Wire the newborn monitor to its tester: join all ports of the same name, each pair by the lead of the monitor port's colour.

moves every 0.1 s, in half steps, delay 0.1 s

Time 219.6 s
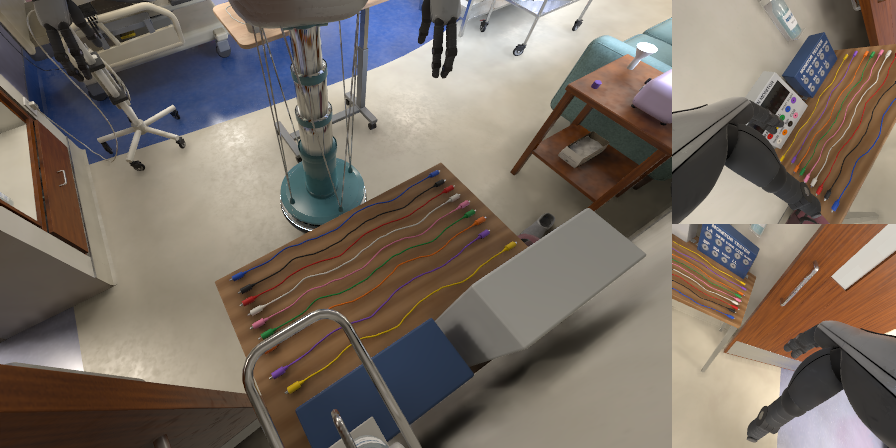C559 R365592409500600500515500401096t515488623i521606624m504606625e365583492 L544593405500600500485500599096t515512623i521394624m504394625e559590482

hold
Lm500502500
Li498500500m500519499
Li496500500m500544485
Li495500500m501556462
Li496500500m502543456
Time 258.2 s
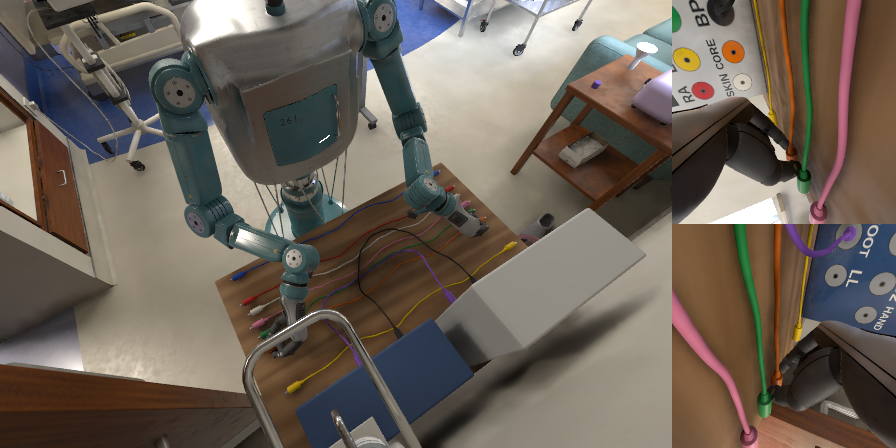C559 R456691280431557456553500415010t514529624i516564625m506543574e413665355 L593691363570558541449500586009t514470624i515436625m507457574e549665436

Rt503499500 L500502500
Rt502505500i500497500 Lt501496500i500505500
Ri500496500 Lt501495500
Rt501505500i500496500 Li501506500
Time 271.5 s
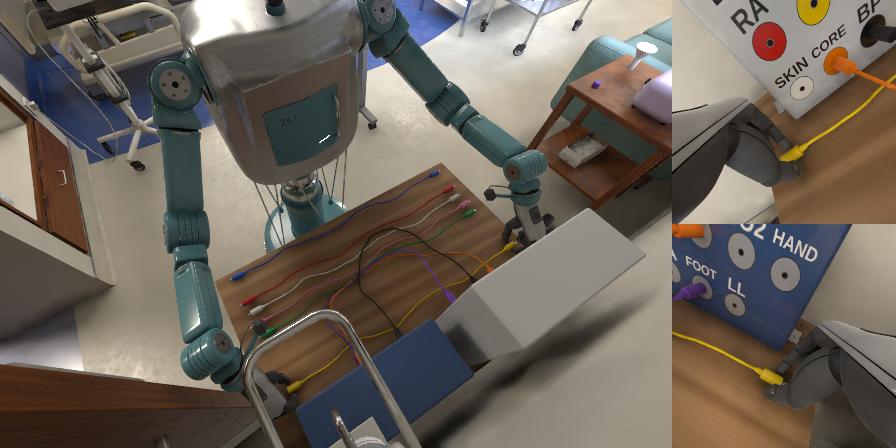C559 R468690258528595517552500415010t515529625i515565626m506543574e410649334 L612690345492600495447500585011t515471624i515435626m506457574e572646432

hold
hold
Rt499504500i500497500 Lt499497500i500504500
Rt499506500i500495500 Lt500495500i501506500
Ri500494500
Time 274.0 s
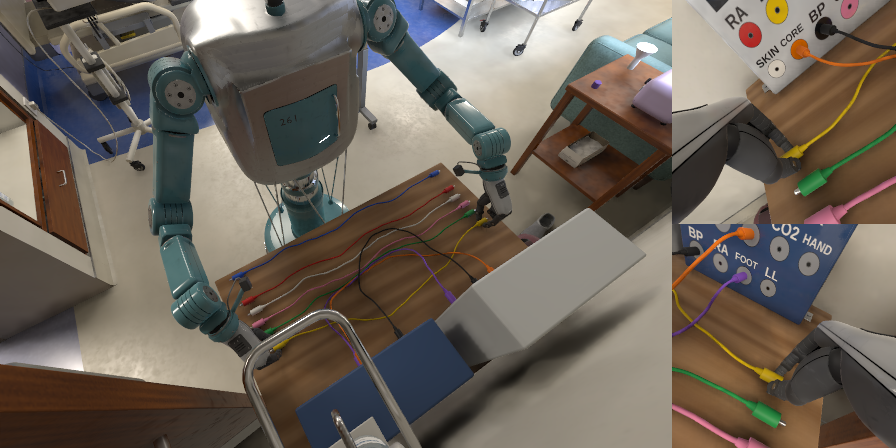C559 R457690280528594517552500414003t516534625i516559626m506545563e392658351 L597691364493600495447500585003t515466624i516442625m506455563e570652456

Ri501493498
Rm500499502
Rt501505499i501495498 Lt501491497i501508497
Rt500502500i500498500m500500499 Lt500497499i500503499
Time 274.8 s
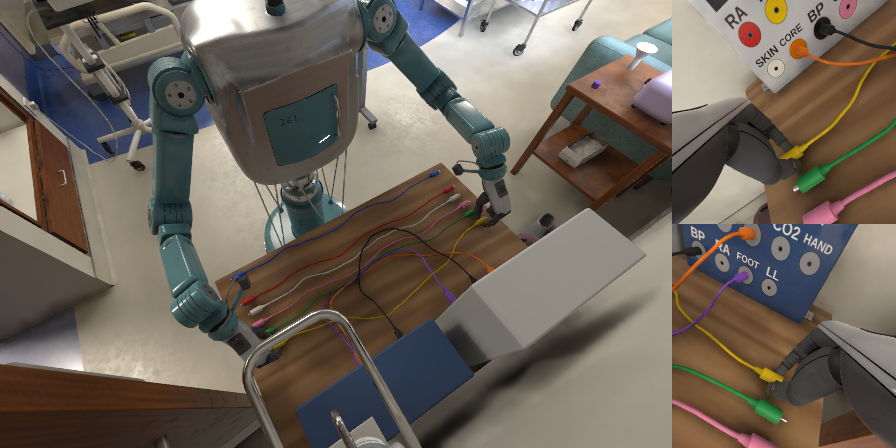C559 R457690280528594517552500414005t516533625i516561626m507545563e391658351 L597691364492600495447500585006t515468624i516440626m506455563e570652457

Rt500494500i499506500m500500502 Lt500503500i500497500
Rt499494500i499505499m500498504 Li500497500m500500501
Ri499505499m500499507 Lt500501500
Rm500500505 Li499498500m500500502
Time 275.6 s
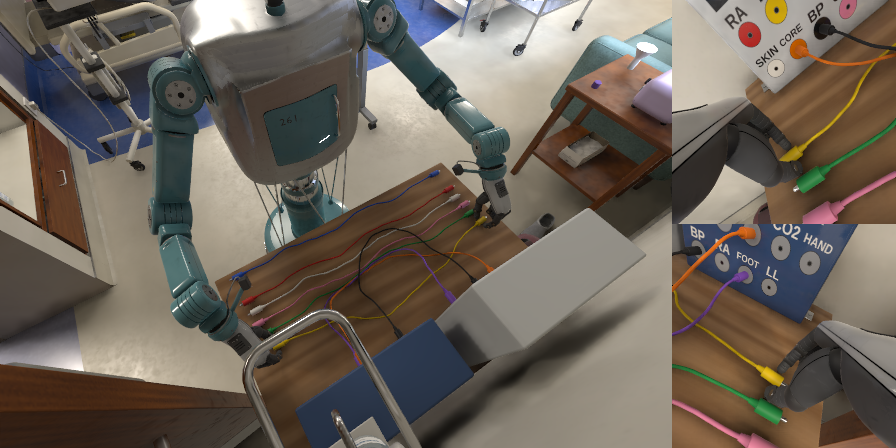C559 R457691280528594517552500414012t516527624i515565625m507543571e391658351 L597691364492600495447500585011t515471624i515435625m507455566e570652457

R500500500498500501500t499500500m500500503
R501496502496500505500t500505499i501496499m500500501 L499496498504500495500m500501501
R503490501493500512500t500506499i501495499m500501498 L499492498508500490500
R506484501489500520500t501507499i501494499m500500497 L496486498509500484500m500500502
R508482504484500526500t500506499i500495499m500500497 L495482496511500480500m500500502
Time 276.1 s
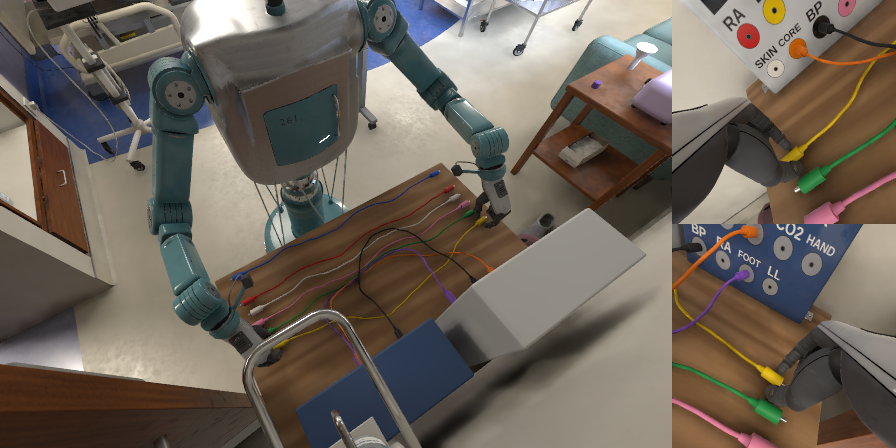C559 R457690280524596515552500414008t515530624i516562625m507543572e391658351 L597690364496600498447500585010t515471624i515435626m507456567e570652456

R510482508480500528500t499497501i499504501m499499503 L491482494516500477500
R513482508482500530500t499495501 L490484492516500474500m500500502
R515484507481500532500m500500504 L487486492516500474500m500500502
R517486508481500532500m500501502 L487488492516500474500
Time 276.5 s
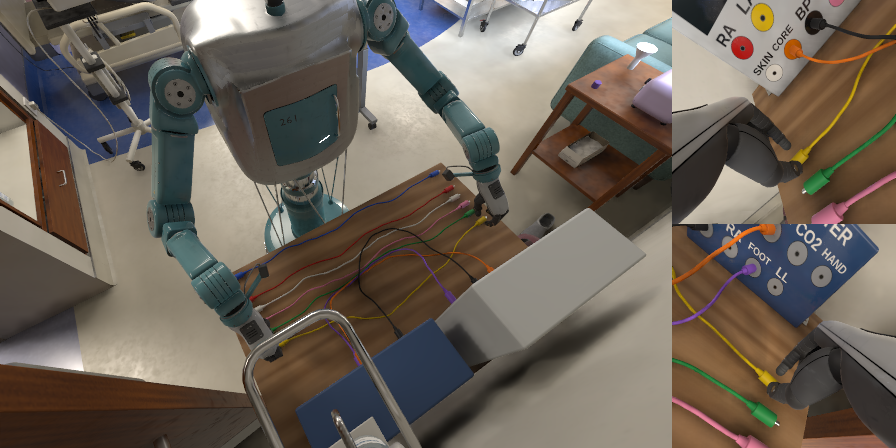C559 R458686281504600502552500414006t515532624i516563625m506543572e393658349 L596686364512599508447500585010t515471624i515435626m507456569e570652452

R518490512481500532500 L487490492516500474500m500500502
R518492512481500532500 L486490490516500474500m500500502
R520492511481500532500 L486492490516500474500
R520494511481500532500 L486494490516500474500m499500502
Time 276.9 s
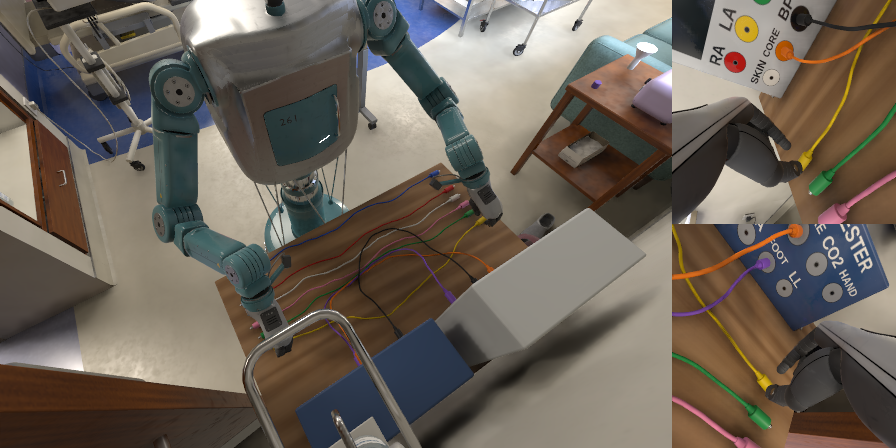C559 R461684282480597488552500414010t515529624i515565625m506543574e399657346 L594684362531593519447500585010t515471624i515435626m507456571e569652445

R520496511481500532500 L484498491516500474500m499500502
R520498511481500532500 L484498491516500474500
R517500510481500532500 L487498492516502474500m500500502e496496469
R516500509481500532500 L490498492516500474500
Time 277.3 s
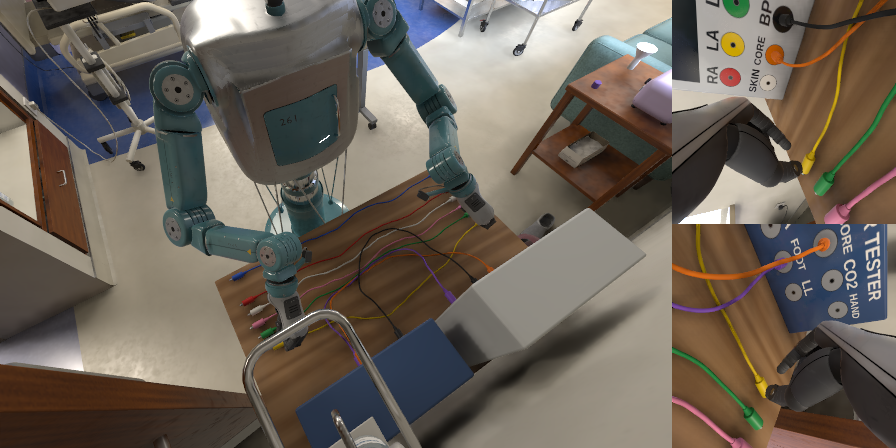C559 R464682284458587475551500414010t515529624i515565625m506544574e407657344 L591682361548583530447500585010t515471624i515435626m506456573e567653438

R513500508481500532500 L490500492516500474500
R512502507482498530500 L489502495516500477500
R508502504482498527500 L492502496514500478500
R505504504485500525500 L496502498511500480500
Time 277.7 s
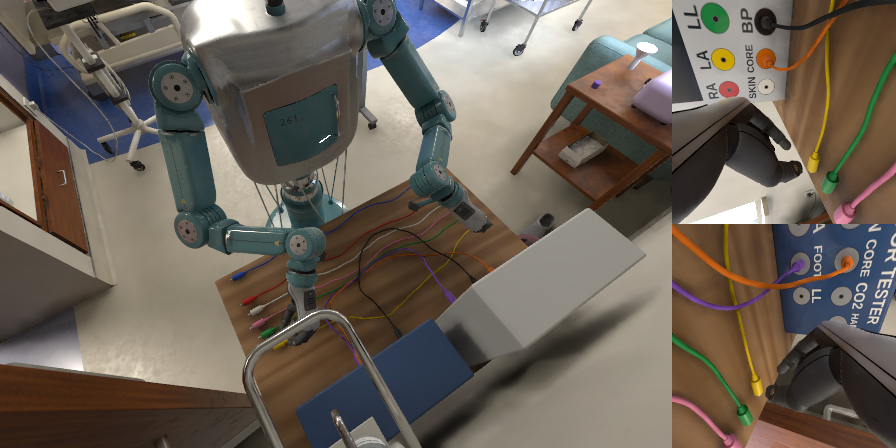C559 R467682285440571464552500414010t515529624i515565625m506544574e414657343 L590682360562568539447500585010t515471624i515435626m506456574e565653432

R504504502489500520500 L496504498510500486500
R504504502493500512500 L499504498508500490500
R501502502496500505500
hold
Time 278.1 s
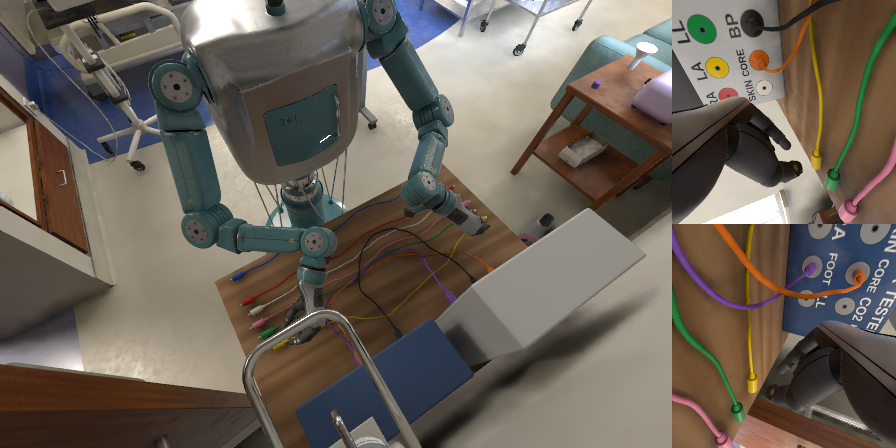C559 R467682286430558458552500415010t515529624i515565625m506544574e418657344 L589682359569558543447500585010t515471624i515435626m506456574e563653429

hold
hold
R487514492501506502500 L510512508500498500500
R477526484501510502500 L520526515500494500500
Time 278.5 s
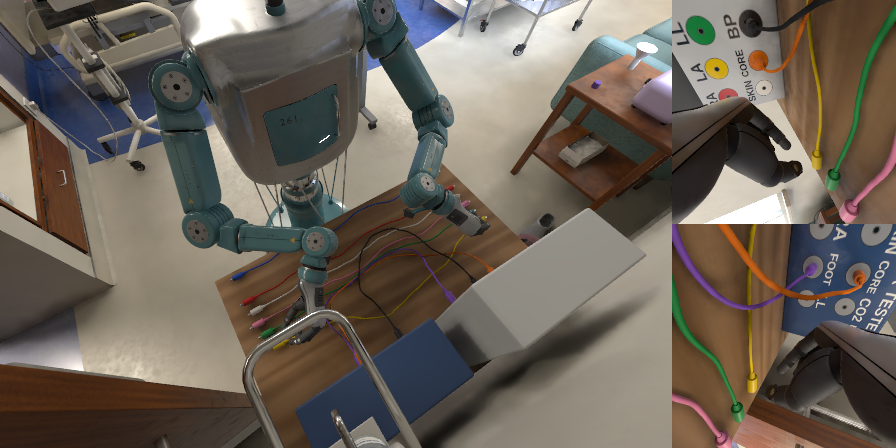C559 R467682286430557458552500414010t515529624i515565625m506544574e418657344 L589682359569557543447500585010t515471624i515435626m506456574e563653429

R475536481500512500500 L524538517500492500500
R477538484500510500500 L522540514500492500500
R486534490500508500500e500500500 L514532510
R494522495 L506522505
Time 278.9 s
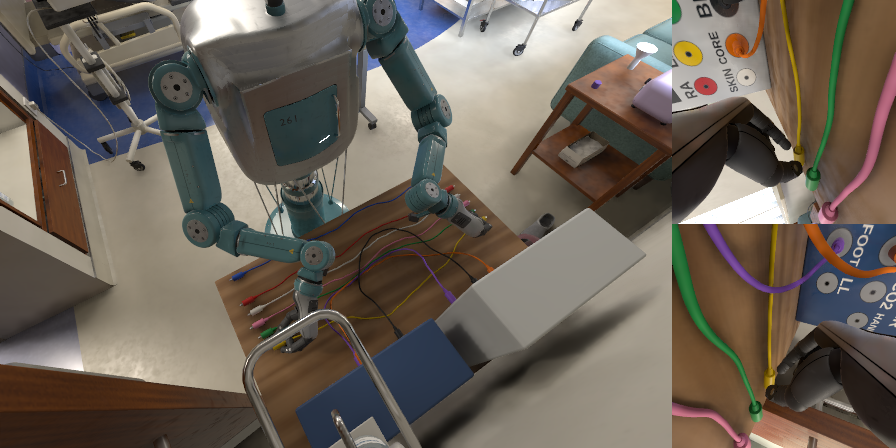C559 R462690282426557464544501410010t515529624i515565625m506544574e418658344 L594690363567557547442500582010t515471624i515435626m506456574e563654431

R499510498 L501512502
R500504500
R500502500
hold
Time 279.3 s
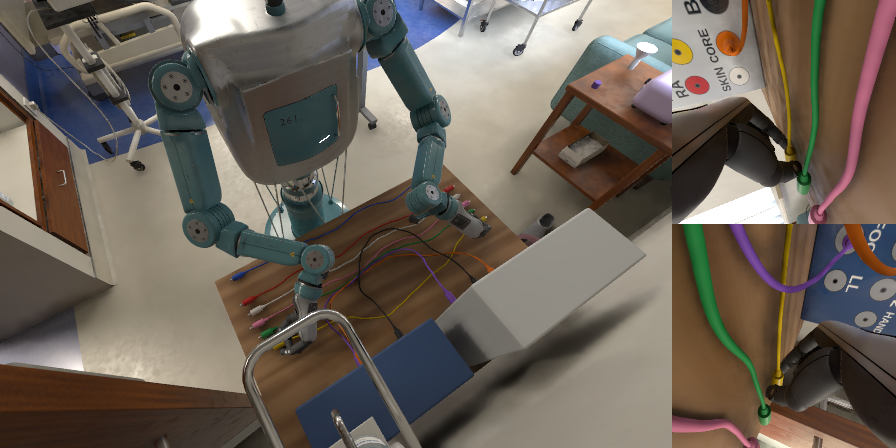C559 R461692282426557464543500410010t515529624i515565625m506544574e418658344 L594692363567557547442500582010t515471624i515435626m506456574e562655431

Rt500502500i500497500 Lt501498501i501503500
Rt500505500i500495500 Lt501496500i501506500
hold
Ri501494500 Lt500494500i500507500
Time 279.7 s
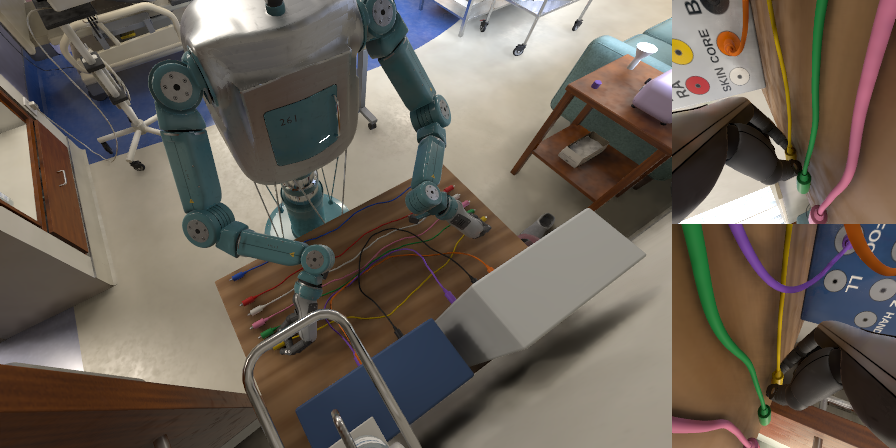C559 R461692282426557464544500410007t515532624i515563626m506544574e418658344 L594692363567557547443500582007t515469625i515437626m506456574e562655431

Rt501504500i501493499 Li501507500
Ri501493499 Lt500500499i500503499
Rt501501500i501495499 Lt501494498i502509497m500500499
Rt501508497i502489496m500500498 Lt502488495i503515494m500500497
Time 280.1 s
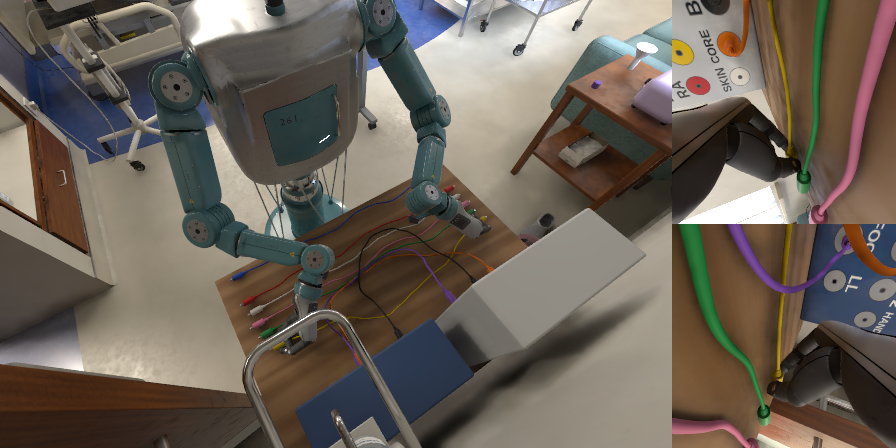C559 R461691282426557464544500410003t515534625i515561626m506544574e418658344 L594692363567557547443500582004t515467625i515440626m506456574e562655431

Rt502514495i503483494m500500497 Lt502483494i503518493
Rt502516494i503482493m500500497 Lm500500497
Rt502516494m500500497 Lm500500497
Rm500500497 Lt502486495i503516494m500500497
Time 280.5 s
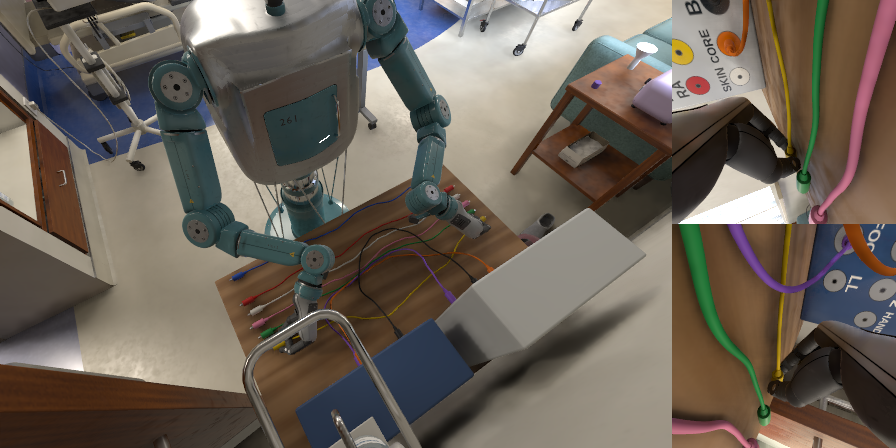C559 R461691282426557464544500410002t515535624i516559626m506544572e418658344 L594692363567557547443500582002t515466624i516442626m506456571e562655431

Rm500500497 Lt501484495i503518493m500500497
Rm500500497 Lm500500497
R501498502 L500498500m500500497
R502482503502496499500m500500497 L497482499500504500500m500500497
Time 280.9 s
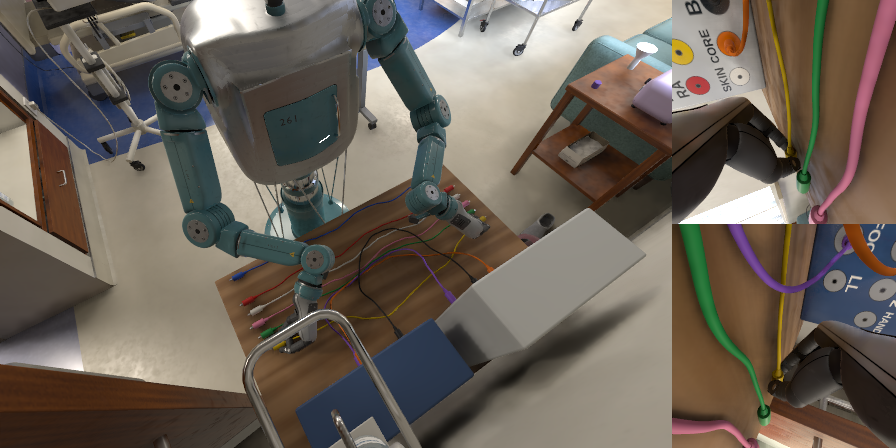C559 R461691282426557464544500410002t515535624i516559626m506544568e418658344 L594692363567557547443500582002t515466624i516442626m506456568e562655431

R505460504502490499500t501513496i503485495m500500497 L496460498500508500500t502486496i503515495m500500497
R509436506500484500500t501508498i502490497m500500497 L489436495500516500500t501491498i501510497m500500497
R514418510500476500500t500506499i501492498m500500497 L484420491500524500500t501493498i501508497e533476516
R518410512500468500500t501507498 L482412491500530500500i501508497m500499498e538470517
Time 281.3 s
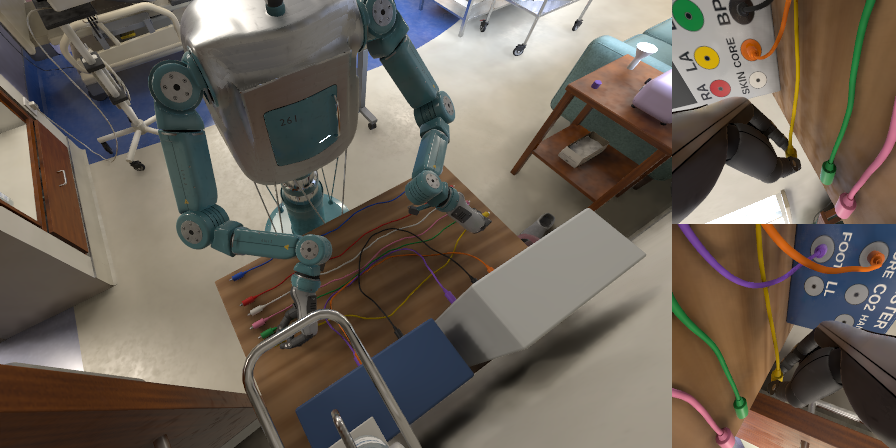C559 R463684283429558460550500413002t515535624i516559626m506544565e415657343 L593684362570557543448500585003t515466624i516442626m506456565e565653433

R519412514500464500500t501508497i501491497m500501498 L479410490500534500500t501490497i501510497
R523420516500464500500t501511497i501490497 L478418489500536500500t501492498i501508498
R527430515500464500500t501508498i501492498 L481430486500536500500
R533446513500464500500 L484446484500536500500
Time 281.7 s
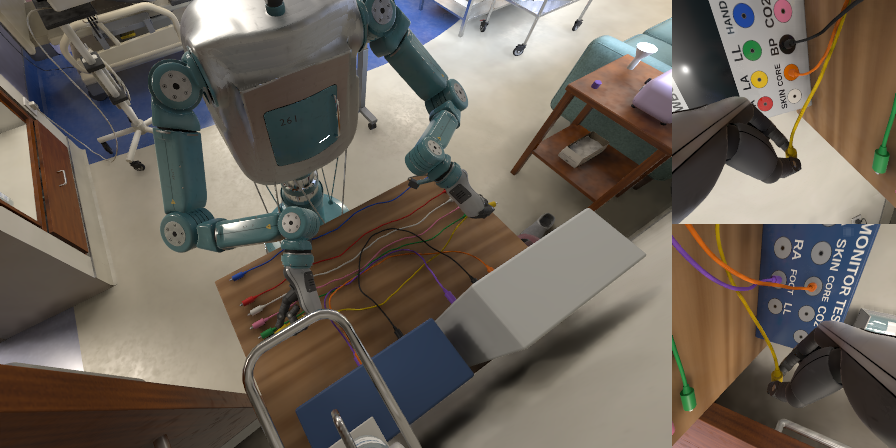C559 R467666285441558443570500428003t515534624i516559626m506545563e409653338 L589666360578558524470500596004t515467624i516441626m506455563e572647437

R541458513500464500500e490480482 L488458482500536500500
R545468516500462500500 L489468481500536500500
R546476514500462500500 L491476480500536500500
R550484512500462500500 L493484478500538500500
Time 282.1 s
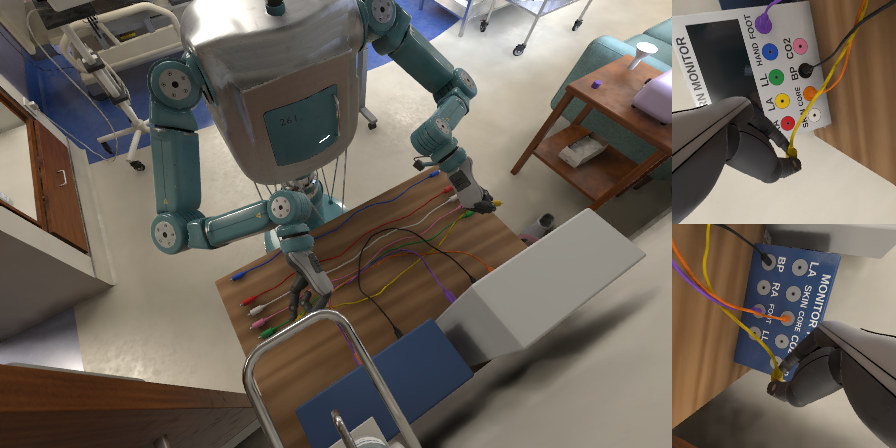C559 R478655288461558428588500453003t515534624i516559626m506545563e407649335 L586655354582557500500500600004t515467624i516441626m506455563e577642441

R552488513500464500500 L496488476500538500500
R555492513500464500500 L496492476500536500500
R558496514501462497500 L497494475498536501500
R558500514502462499500 L499498474498538501500
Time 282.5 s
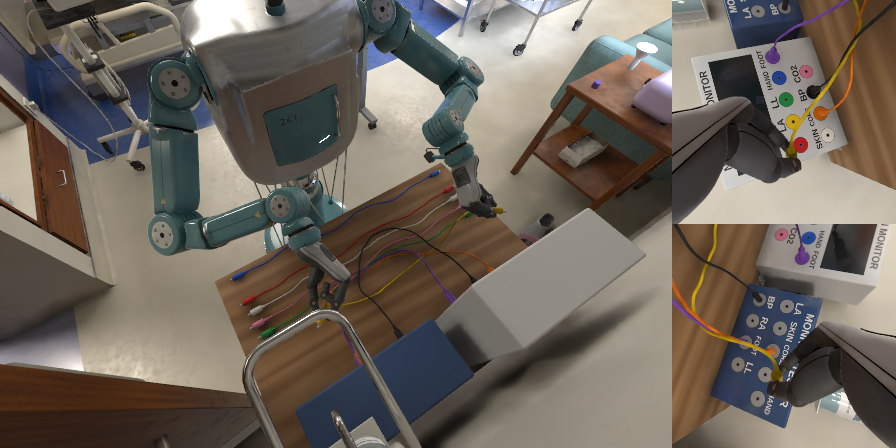C559 R490653290482557420598500478003t515534624i516559626m506545563e407647333 L584653349579557478527500596004t515467624i516441626m506455563e581638446

R558500511500462500500i502491497 L500500476500538500500t501491497i502509497
R560502510500462500500i501492497 L500504476500538500500t501489497i502511496
R558504511501462497500i501491497 L502506474500538500500t501491497i502509497
R558506511501462497500t501511497i501490497 L501508473500536500500t501492498i501508498
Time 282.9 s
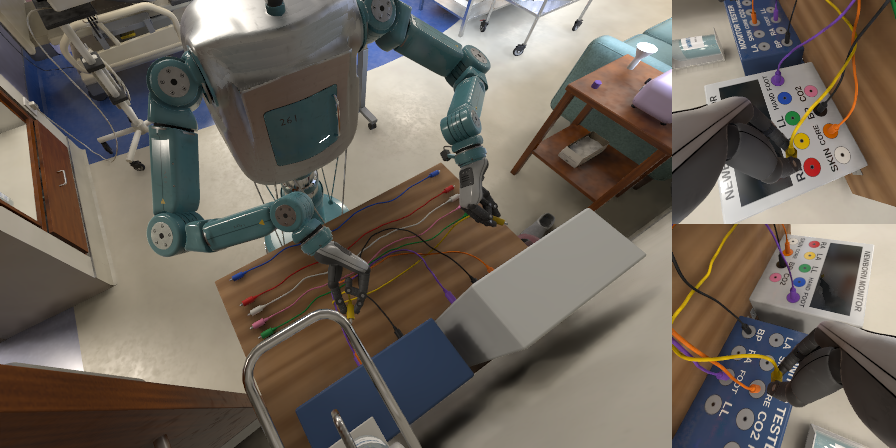C559 R503653293505558418600500506003t515534624i516559626m506545563e409645331 L584653342570557457552500585003t515466624i516442626m506455563e584632451

R557508509500462500500t502512496i502488496 L501508473500536500500t501491497i501509497
R558510506500462500500t502514495i502487495 L501512473501538502500t501492498i501508497
R555516506500462500500t502512496i502488496 L504516473501538502500i501509497
R547524502502466499500t502514495i502487495 L505524475498534501500t501491497e513464484
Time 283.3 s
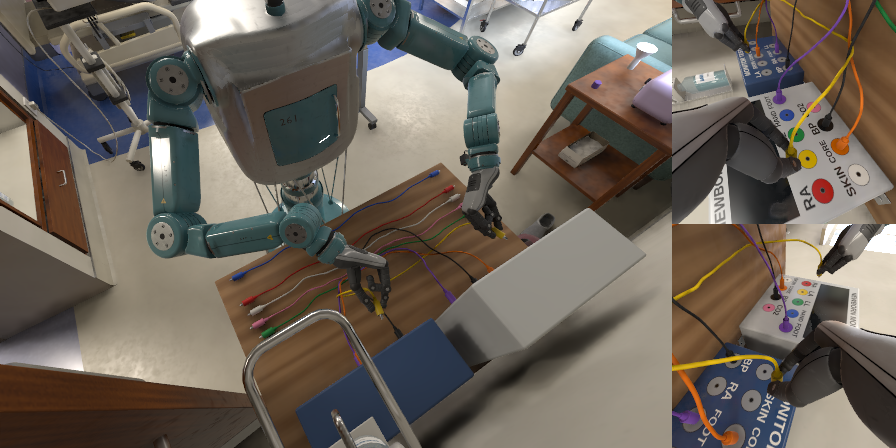C559 R517655295527557423594500533003t515534624i516559626m506545563e411641328 L584655336556558440573500568003t515466624i516442626m506455563e587626451

R535532495502472499500t502515495i503485495 L507530475498528501500t501492498i501508498
R524536486500480500500t502517494i503484494 L513534477500520500500
R517536479500486500500t502512496i502489496 L513534477500512500500
R513526479t501507498i500493498 L511526480500508500500
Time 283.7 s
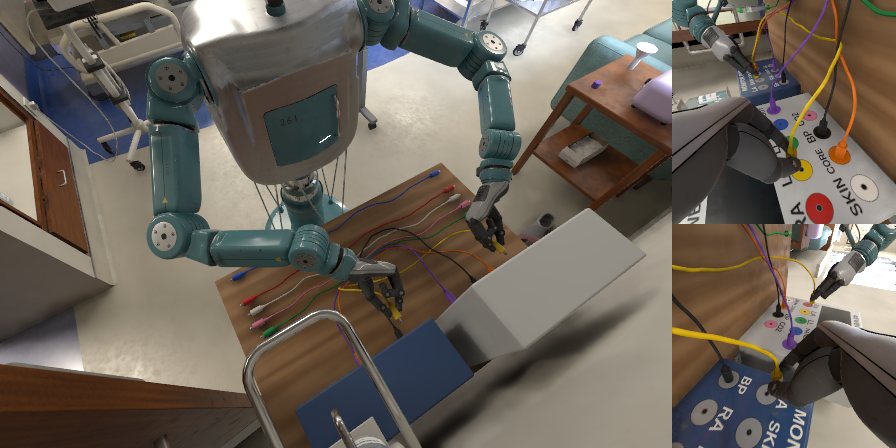C559 R524661294540558429587500549003t515535624i517559626m506545563e414638326 L585661331545557431584500555004t515466624i516441626m506455563e589621446

R509514484 L507516485
R504506492500498500500 L504506492
R501502497
R499500498500500500500
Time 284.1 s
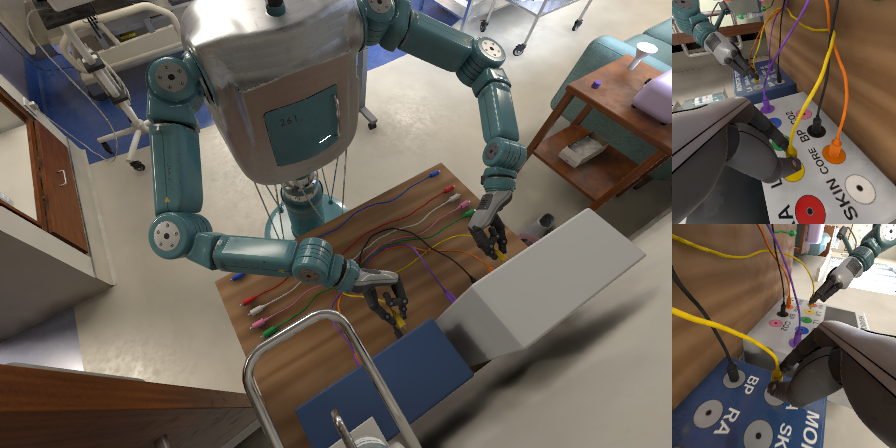C559 R526665291543558430585500552003t515534624i516559626m506545563e416636325 L587665328542557430585500552004t515467624i516441626m506455563e588623442

hold
L500500500
R503500498 L502500496
R507500493 L504498492
R508500490 L504498492
